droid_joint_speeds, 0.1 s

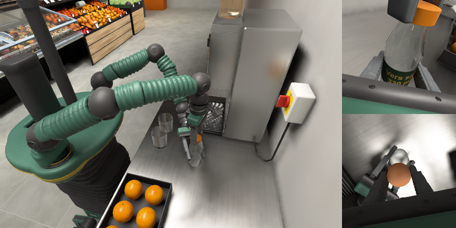R joints -2 55 49 55 -39 84 -127, 583 20 161, 0 -1 -100, -23 -97 1, 45. L joints 32 63 36 103 83 38 -158, 590 5 58, 40 -85 -34, -90 -43 0, 54. Torso joints 674. Base. Camera 640 -545 747, -21 75 -63, 97 25 -3

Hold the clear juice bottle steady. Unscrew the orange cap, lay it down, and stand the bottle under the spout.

[-0.03, -0.11, 0.02, -0.20, 0.06, 0.25, -0.08, 0.68, 0.01, -0.01, 0.00, 0.01, 0.01, 0.00, -0.01, 0.55, 0.000, 0.000, 0.000, 0.00]
